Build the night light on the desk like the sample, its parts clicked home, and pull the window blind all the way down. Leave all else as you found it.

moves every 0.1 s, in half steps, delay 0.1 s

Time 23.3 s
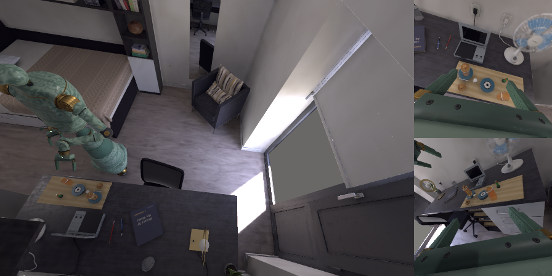C559 R178866433541536416410532469110e136807538 L254829357498569428400500504110e317804434

hold
hold
hold
hold
hold
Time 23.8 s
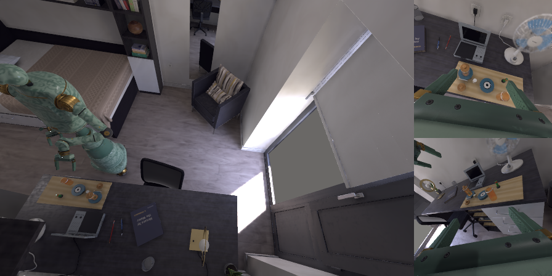C559 R178866433541536416410531469110e135807537 L254829357497569428400500503110e316804434

hold
hold
hold
R500508500e502508500 L500508500e505502493
R500518500e504518502 L498518500e509506489
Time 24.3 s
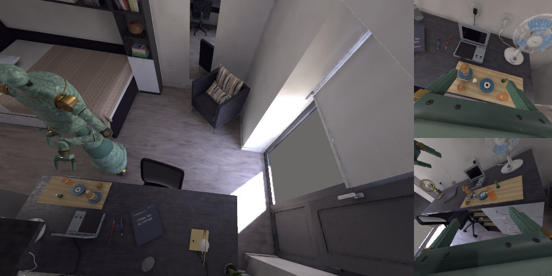C559 R178866433541536416410531469110e135807537 L254829357497569428400500503110e316804434

R500528500e504528502 L500528500e509518489
R500536500e506536501 L502538500e509526489
R500546500e508542501 L500546500e509530489
R500554500e514546498 L500554500e507532491
R500548500e510542499 L500548500e505534493
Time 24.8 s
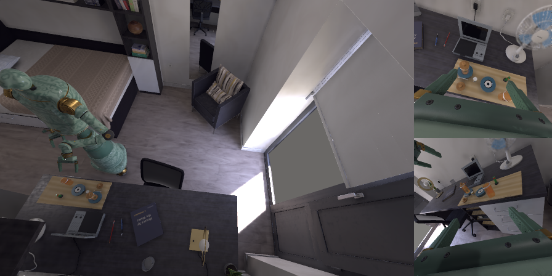C559 R178875433541536416410532469110e137815537 L254839357498569428400500503110e318810431

R500544500e506540499 L500544500e503536494
R500542502e504540500 L500542500e503536494
R500542500e504540500 L500542500e503536494
R500538500e502538500 L500538500e503536494
R500540500e502538500 L500540500e503536494
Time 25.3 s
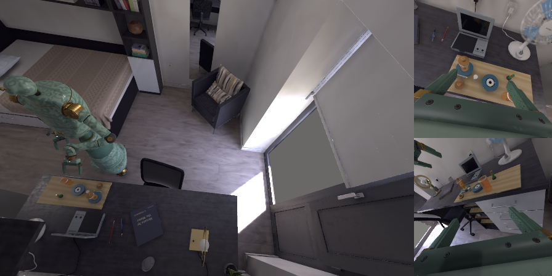C559 R178889433541536416410531469110e139827537 L254853357497569428400500503110e319819429

R498542500e504538500 L500542502e503536494
R498540500e504538500 L500538502e503536494
R500538502e502536500 L500538500e501538494
R502538500e504536500 L500540500e501536494
R502540500e506536499 L500540500e503536494
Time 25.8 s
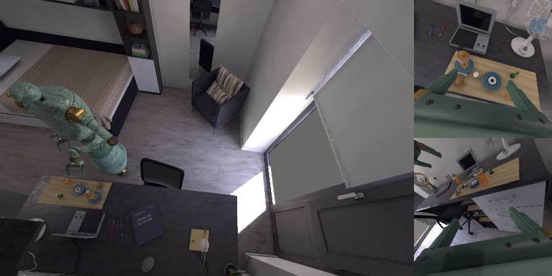C559 R178900433541536416410531469110e140837537 L254864357498569428400500503110e320830428

R500542500e506538499 L500542500e503536492
R500542500e506538499 L500542500e503538492
R500540500e506538499 L500540500e503538492
R500542500e506538499 L500542500e503538492
R500540500e504536500 L500540500e503536492
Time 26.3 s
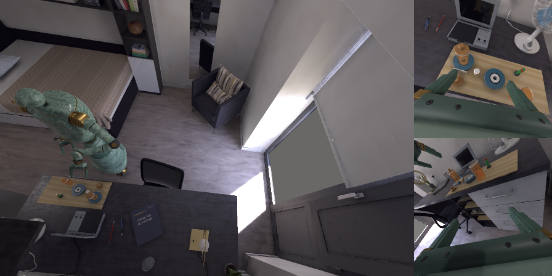C559 R178912433541536416410531469110e142848536 L254875357497569428400500503110e321840426

R500532500e500532500 L500532500e503534490
R500522500e498524502 L500520500e503526490
R500512500e500514502 L500510500e503512492
Re504504500
hold
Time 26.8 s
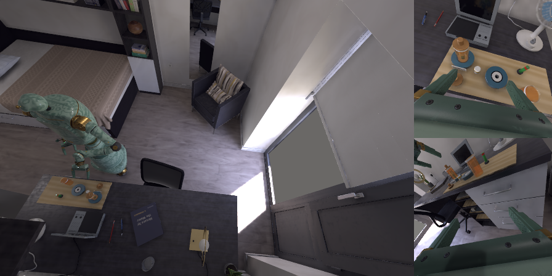C559 R178918433541536416410531469110e142855536 L254882357497569428400500503110e322847423

hold
hold
hold
L476506487506504499500
L450512471510508499488
L431518458512510499500
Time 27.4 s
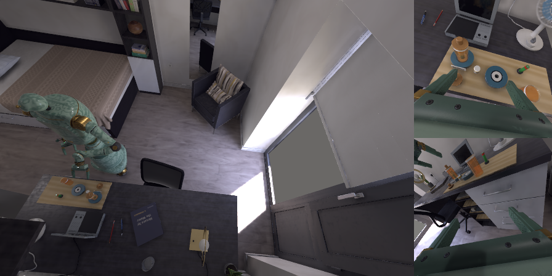C559 R178918433541536416410531469110e142855536 L252882356497570429400500505110e320848422

L418522451512510497474
L416522449510510499500
L414524450510510499486
L414526450512510499500
L413526448512510499485
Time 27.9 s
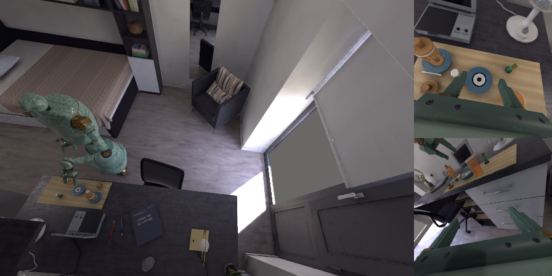C559 R178918433541536416410531469110e142855536 L231888343492578438401501514068e299857408

L414530450510510499500
L416532451510510499494
L420536451510508499500
L426540454510508501500
L446540468510508501500
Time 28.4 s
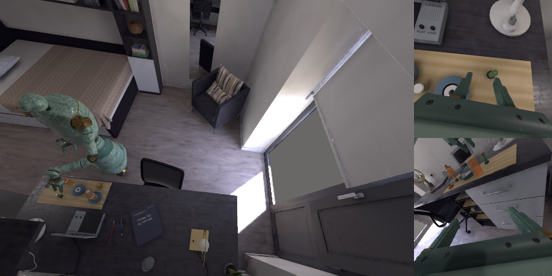C559 R178918433541536416410531469110e142855536 L208897328489584447402501522048e274856396

L466536482506508499500
L485524492502504500500
L498512498
L502504500
hold
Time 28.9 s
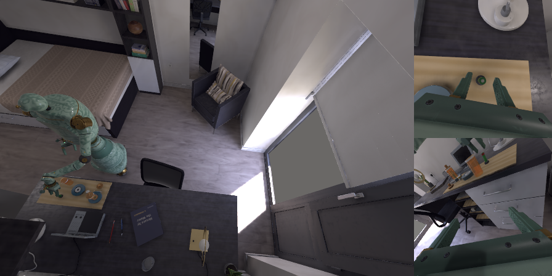C559 R178918433541536416410531469110e142855536 L199905323487587452404500527048e264853393

hold
hold
L498524496500500500497
L495548493
L497550494500500500489
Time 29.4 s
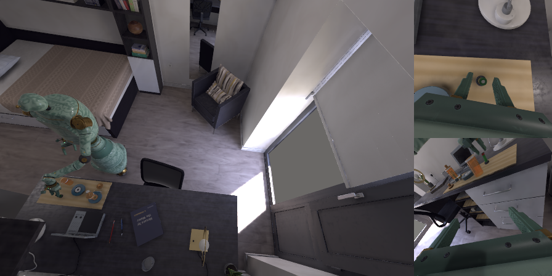C559 R178918433541536416410531469110e142855536 L199909323487587452404500527045e263853393

L500542500
L500524502
hold
hold
L500500500500500500466
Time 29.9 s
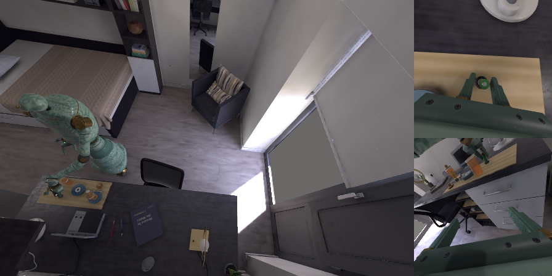C559 R178918433541536416410531469110e142855536 L198917322487587452404500527033e260854394

hold
hold
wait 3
L500478500
L502458502
L515452506
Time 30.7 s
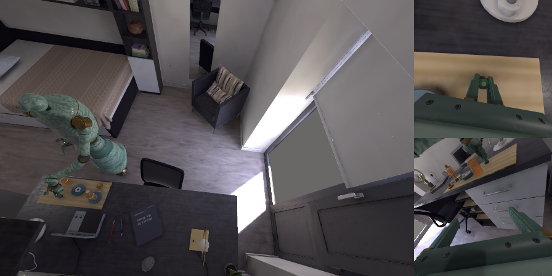C559 R178918433541536416410531469110e142855536 L199916323487587453404500527017e260854394

L532458514
L553470524
L572482532
L581492535
L585500537e586510532
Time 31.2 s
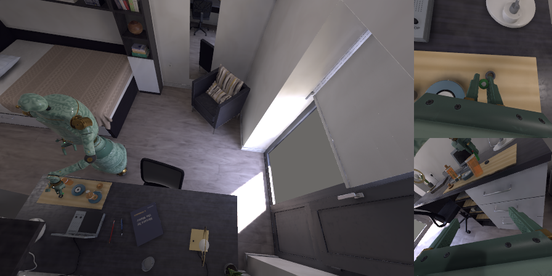C559 R178918433541536416410531469110e142855536 L209905327487587452404500527017e275855396

L583508537e581506537
L576514533
L559518525
L538520518
L519514510
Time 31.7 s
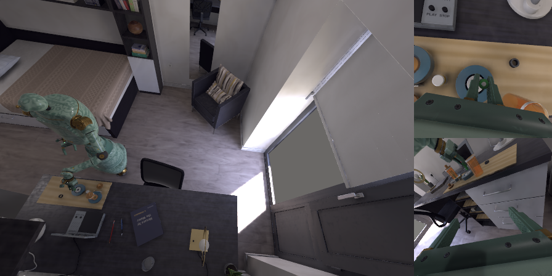C559 R178918433541536416410531469110e142855536 L230908336487587452404500527017e296856404

L504506504
hold
hold
hold
L500502500
L500506498
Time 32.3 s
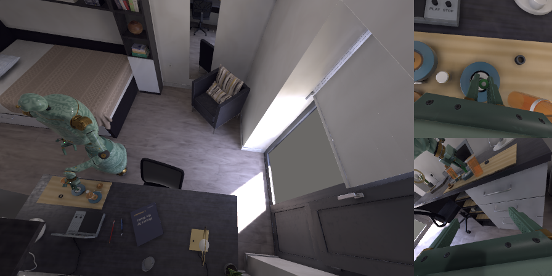C559 R178918433541536416410531469110e142855536 L232910338487587453404500527017e298856406

L500510498
L500510500
L500510500500502500500
L500512500
L500510500
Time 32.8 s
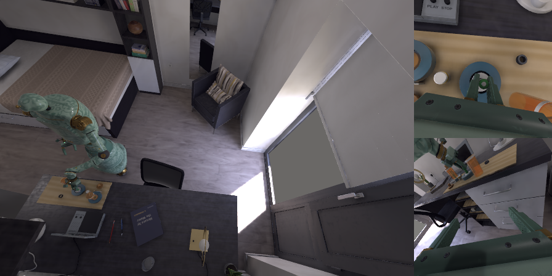C559 R178918433541536416410531469110e142855536 L232912337487587453404500528017e297856406

L500510500
L500510500
L500510500
L500510502
L500514502
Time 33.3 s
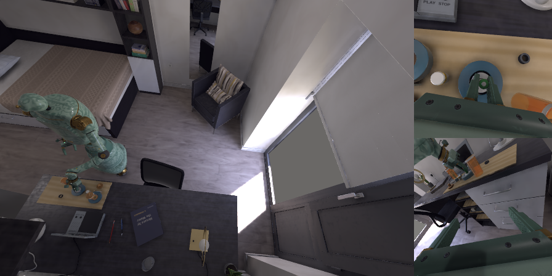C559 R178918433541536416410531469110e142855536 L232915337486587453404500528017e296857406

L500520502
L500522502
L500528502
L500502498500500500500
L500502500502500500500
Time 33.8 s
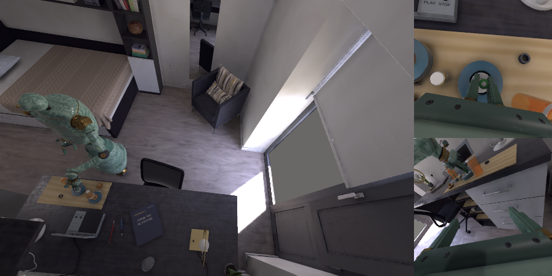C559 R178918434541536416410531469110e142855536 L232915337487587452404501528017e296857406

hold
hold
hold
hold
L500500500500500500500
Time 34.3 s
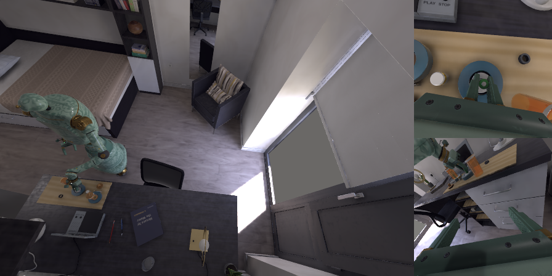C559 R178918433541536416410531469110e142855536 L232915337487587452404501528017e296857406

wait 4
L500500500500500500521
hold
hold
hold
L502482502502496500500
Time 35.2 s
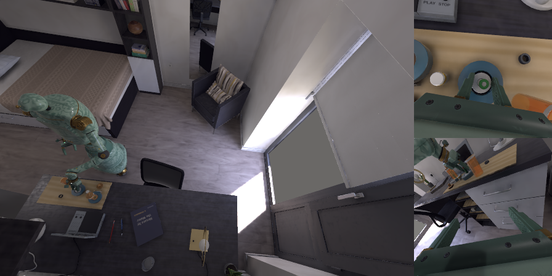C559 R178918433541536416410531469110e142855536 L232915337487587452404501528038e296857406

L504452502502490502500
L510430499502482502500
L516420498502474500500
L522428497502468500503
L526450495502464500500
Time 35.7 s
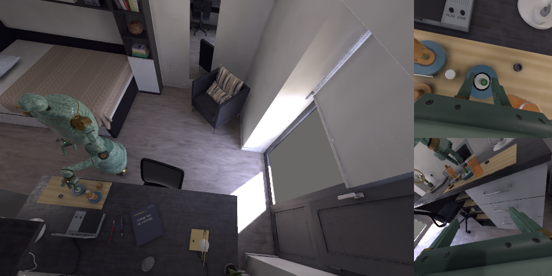C559 R178918433541536416410531469110e142855536 L235899337494587452401499512038e298855404

L530472495502462500504
L530486495502462500500
L530498497502462500504
L532508496502462500500
L532518496502464500504e481516506
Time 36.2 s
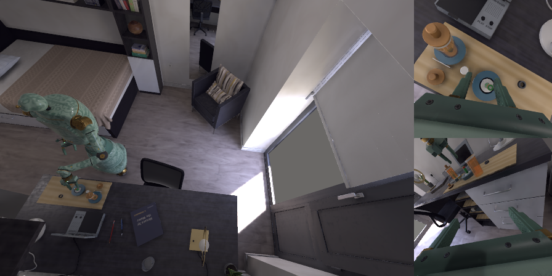C559 R178918433541536416410531469110e142855536 L242894336509588453402499480049e295855403

L530522497502464500500
L530526499502462500504
L530530499502462500500
L530536499502464500503
L528538499502464500500
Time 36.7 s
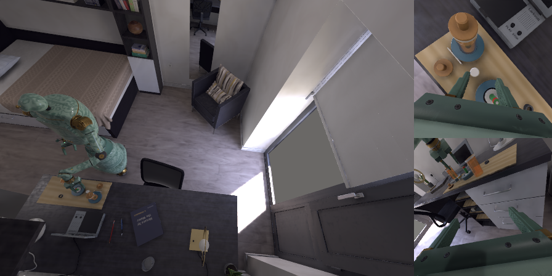C559 R178918433541536416410531469110e142855536 L251902335525589462417500444060e290859405

L526538499502464500500
L522538499502464502500
L518532500500468502500
L512522501500474500500
L506514501502484500500
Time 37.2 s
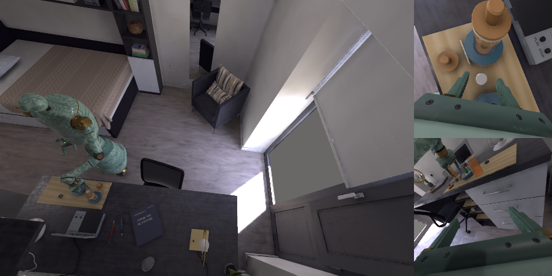C559 R178918433541536416410531469110e142855536 L257911335534590473438500422060e285861405

L502508502
hold
hold
L500500500
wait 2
L500520500
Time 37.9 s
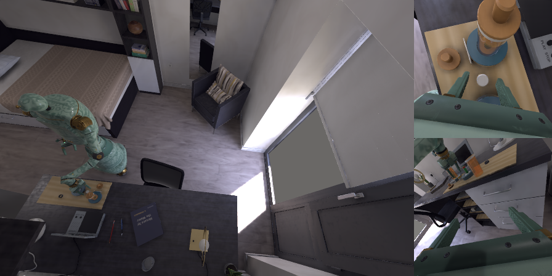C559 R178918433541536416410531469110e142855536 L258913335536590476444501417060e283861405

L498540500500500500486
L498544500
L500534500
L500520500
hold
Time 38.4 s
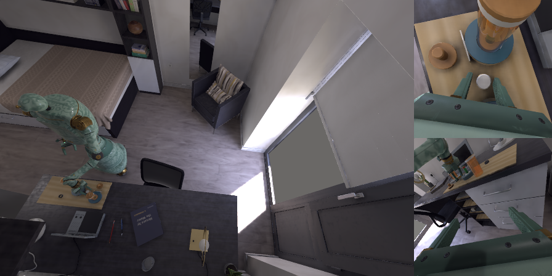C559 R178918433541536416410531469110e142855536 L258922335537590476444501417046e281862404

hold
L500498500500500500460
L500498500500500500460
L500500500500500500460
L500500500500500500490
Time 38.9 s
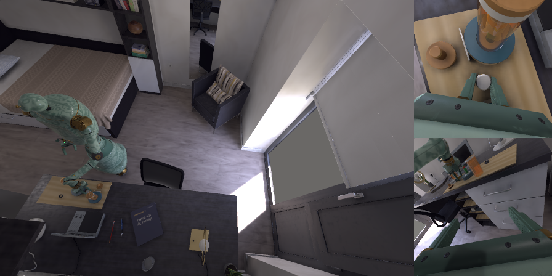C559 R178918433541536416410531469110e142855536 L258923335536590476444501417029e281862404

L500500502500500500490
L500500502500500500490
L500500500
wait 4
L494476501500508500500
L484452502498516500500
L472440505498524500500
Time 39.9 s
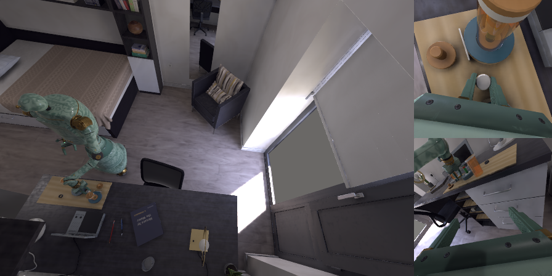C559 R178918433541536416410531469110e142855536 L258922335536590476443501418029e282862405

L460440507500530500500
L452444505500532500500
L451452508500532500500
L449458508500532500500
L449466508500532500500
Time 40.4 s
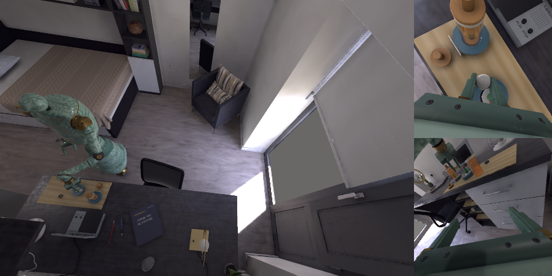C559 R178918433541536416410531469110e142855536 L248907336528590466424500435029e284861405

L451478508500532500500
L457490507500530500500
L468506506500526500500
L482516504500518500500
L494514501500510500500
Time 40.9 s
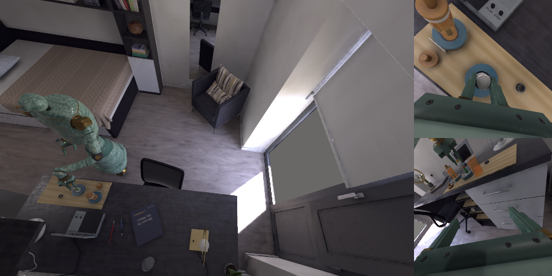C559 R178918433541536416410531469110e142855536 L235901338518590460408500460029e283860403

L498508500
hold
hold
hold
L500502500
L500506500
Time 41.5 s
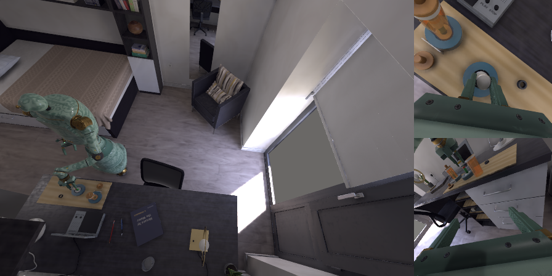C559 R178918433541536416410531469110e142855536 L233904338515590459406500466029e283860403

L500510500
L498510500
L498510500
L500510502
L500514502
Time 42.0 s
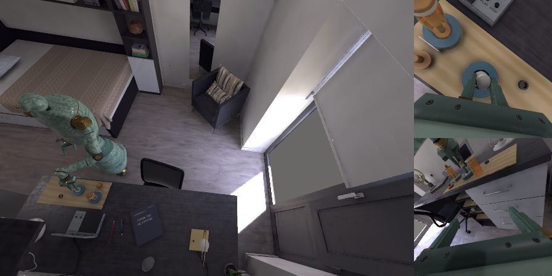C559 R178918433541536416410531469110e142855536 L233906338515590459406500466029e283860403

L502514500
L502516500
L502518500
L500518502
L502524502
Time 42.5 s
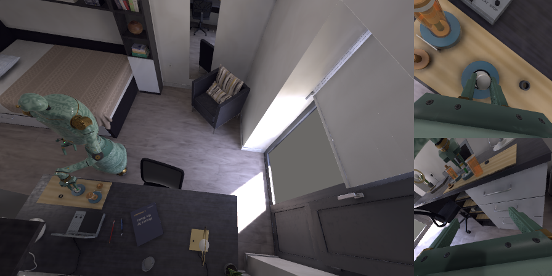C559 R178918433541536416410531469110e142855536 L233908338515589458406500466029e283860403

L502528500
L502530502
L502534502504500502500
L500498498502500502500
hold
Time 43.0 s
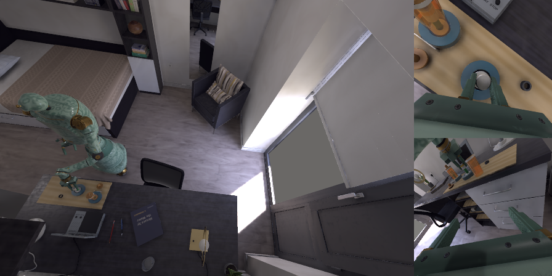C559 R178918433541536416410531469110e142855536 L233909338515589457406500466029e283861404

hold
hold
hold
hold
hold
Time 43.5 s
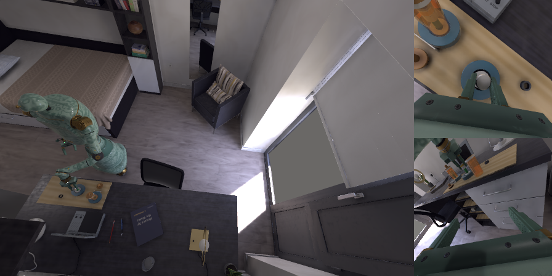C559 R178918433541536416410531469110e142855536 L233909338515590458406500466029e283861404

hold
L500498502
hold
hold
hold
L500498500500500500521
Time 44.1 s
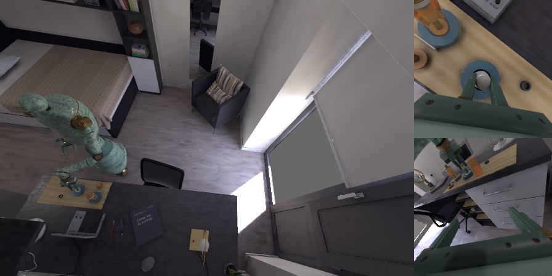C559 R178918433541536416410531469110e142855536 L233909338515590458406500466029e283861404

hold
hold
hold
L500492502500502500500
L498462504500506500500
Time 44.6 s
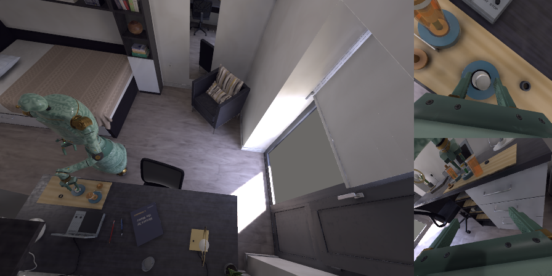C559 R178918433541536416410531469110e142855536 L233909338514590458406500467050e283860404

L493436507498512500500
L481422510494522501500
L472426515492530501509
L464446520492534501500
L460466523492534499509
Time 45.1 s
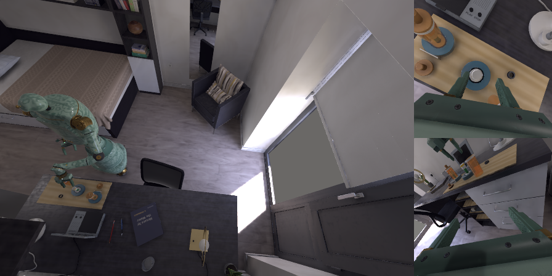C559 R178918433541536416410531469110e142855536 L228892341505588452401498485059e286858402

L458484523492534501500
L457496525492534501508
L457506525492534501500
L457512525492534501509
L457518525490534501500
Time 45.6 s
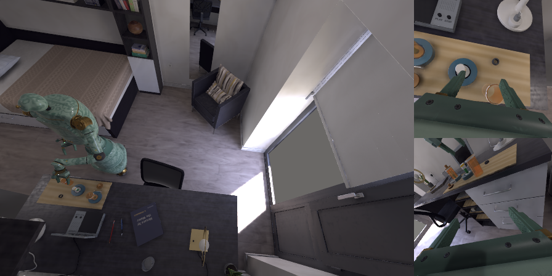C559 R178918433541536416410531469110e142855536 L216889347488584446402498518085e288857402

L459522525490534503500
L463526524492534503500
L468526520492532501500
L477522513494526501500
L487516508496518502503
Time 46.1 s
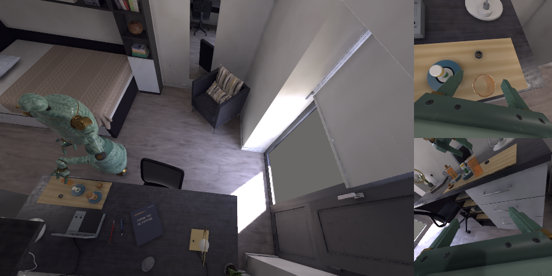C559 R178918433541536416410531469110e142855536 L207895353472579446411499545085e291857403

L494508505
L500506502500502500500
hold
hold
L500498500
hold
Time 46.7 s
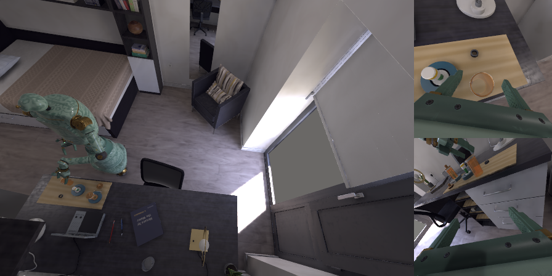C559 R178918433541536416410531469110e142855536 L205898354467578447415500553088e292857404

hold
L498518500
L496538498500500500491
L494546499
L496546500500500500494
L500542502
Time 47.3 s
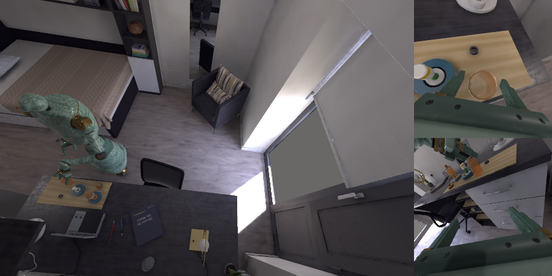C559 R178918433541536416410531469110e142855536 L204906353467578447415500553073e291859405

L502534502
L500518500
hold
hold
L500498500500500500460
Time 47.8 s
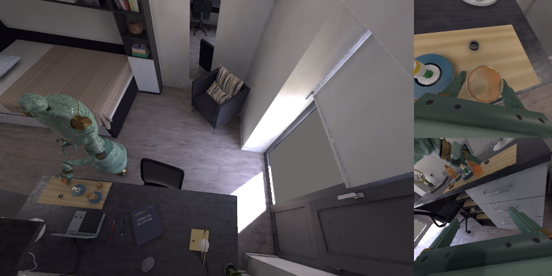C559 R178918433541536416410531469110e142855536 L204912353467578447415500553073e290860406

L500498500500500500460
L500500500500500500460
L500500502500500500490
L500500502500500500490
L500500500500500500490
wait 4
L506470497
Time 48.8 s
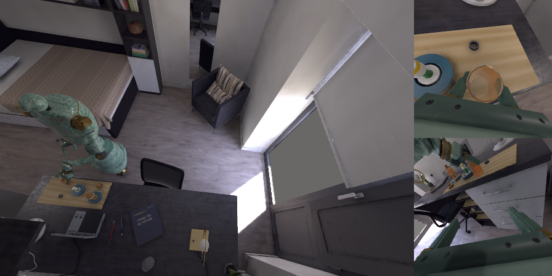C559 R178918433541536416410531469110e142855536 L204912354467578447415500553056e290860406

L513440492500498500500e515488494
L530424480500494500500
L545420471500492500500
L560424461498492500500
L567436454498492500500
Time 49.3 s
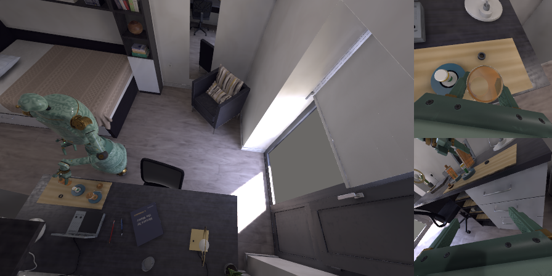C559 R178918433541536416410531469110e142855536 L212895349469578446413500549056e295855404

L575450449500492500500
L577466449500490500500
L560492461500490500500
L539512473498492500500
L519518488
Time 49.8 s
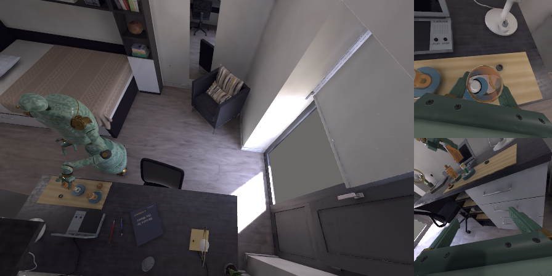C559 R178918433541536416410531469110e142855536 L229886337473578443409500542056e307845402

hold
L500502502
hold
hold
L500520500
L500542500
